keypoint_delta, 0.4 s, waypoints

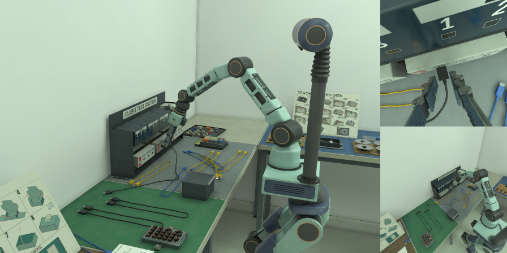R -112 637 1945, -35 93 12, 33 0 95, 29. Base. Camera 1536, 0 27 96, 100 -2 0

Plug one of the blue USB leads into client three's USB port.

R539488513502500522510500504 B500500500
